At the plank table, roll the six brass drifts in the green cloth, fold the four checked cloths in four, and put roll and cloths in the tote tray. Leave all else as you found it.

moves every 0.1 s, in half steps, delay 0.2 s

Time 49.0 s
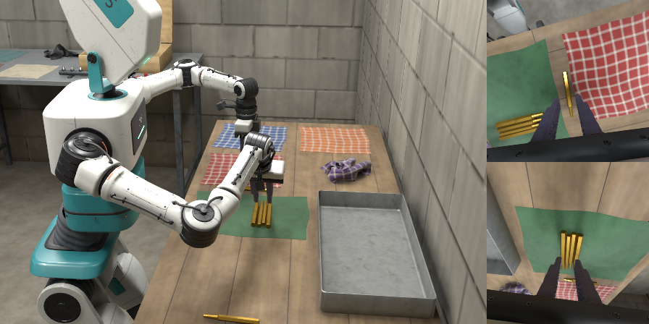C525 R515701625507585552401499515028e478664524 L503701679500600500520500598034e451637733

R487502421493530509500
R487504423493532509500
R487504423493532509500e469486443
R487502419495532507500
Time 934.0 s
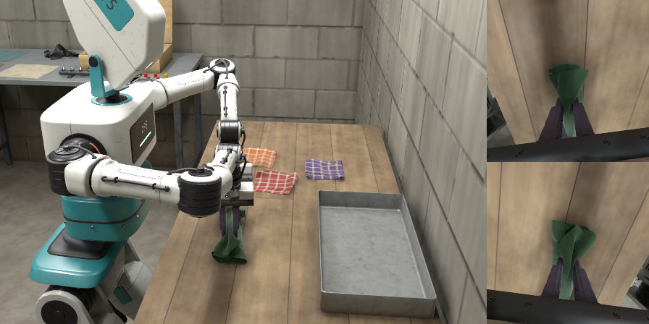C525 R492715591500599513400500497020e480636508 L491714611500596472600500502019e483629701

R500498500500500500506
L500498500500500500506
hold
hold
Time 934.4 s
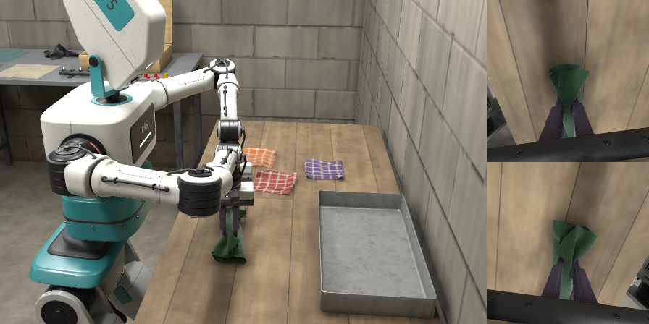C525 R492714591500599514400500497019e480636508 L491714611500596472600500502018e483629701

R500500500500502500506
hold
L500500500500498500506
hold
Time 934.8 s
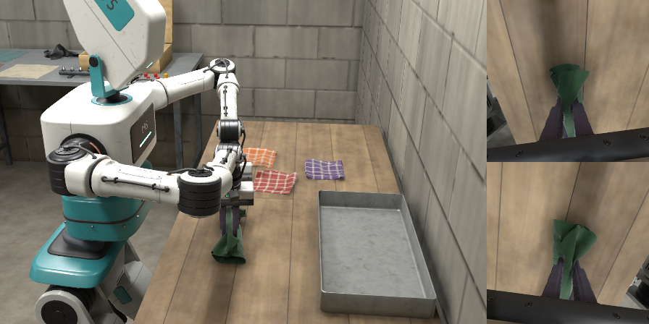C525 R492714591500599514400500497018e480636508 L491714611500596472600500502018e483629701

hold
hold
hold
R502498500 L500498500
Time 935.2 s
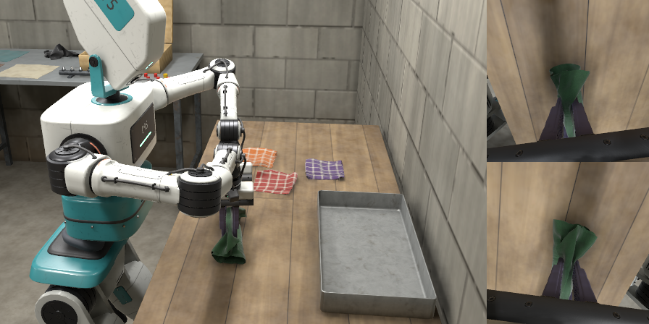C525 R492714591500599514400500497018e480636508 L491714611500596472600500503017e483629701

R502496500 L500496500
R500494500500500500500 L500494500
R500492500500500500506 L500494500
R500492500 L500494502500500500506
L500494502
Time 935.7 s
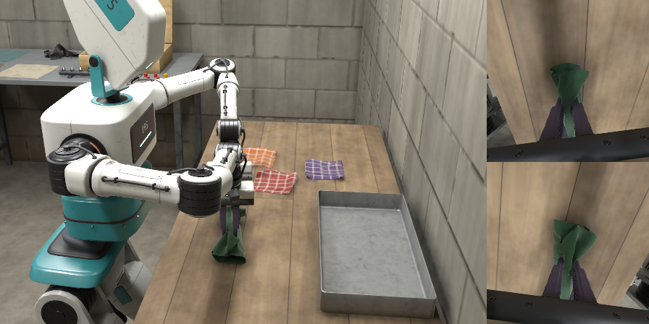C525 R492714591500599514400500497018e480636508 L491713610500596472600500503017e483628701

R500494500500500500506 Le502492496
hold
L500498500
hold
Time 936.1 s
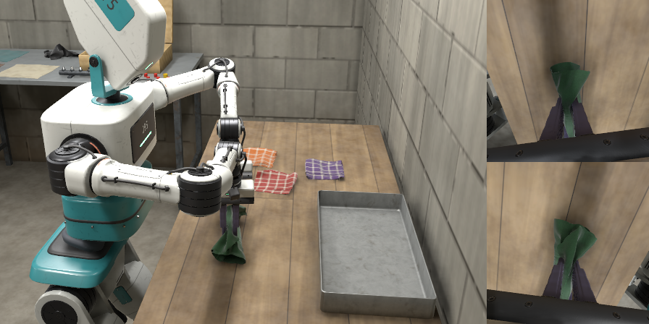C525 R492713591500599514400500496017e480635508 L491712611500596472600500503017e483628701

hold
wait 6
R500494498500502500504 L500494500500500500504
R500490500 L500492500
R502490500 L502490500
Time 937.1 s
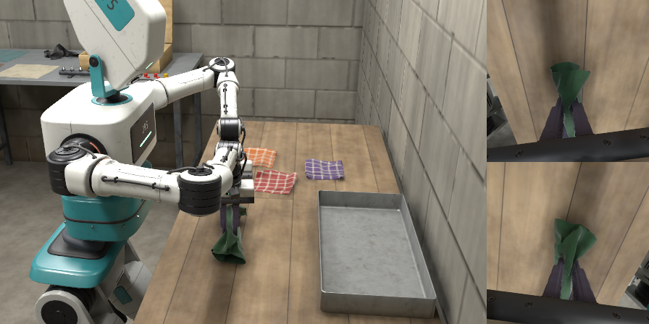C525 R492713591500599514400500497017e480635508 L491712611500596472600500503017e483627701

R502490500 L502490500
R502488500 L502490500
R500488498 L502488500
R500488498 L500488500
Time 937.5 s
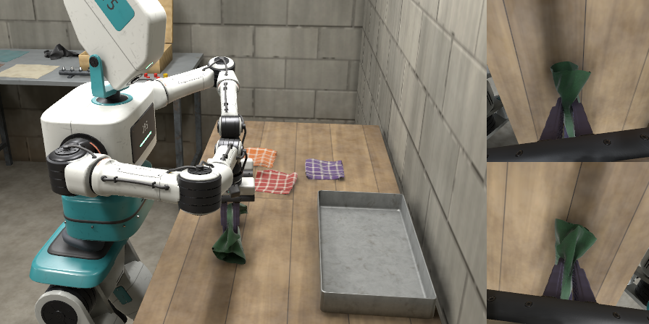C525 R492711591500599514400500497017e480635508 L492711611500596472600501503017e483627701

R502490500 L500490500
R502490500 L502490500
R502488500 L502490500
hold
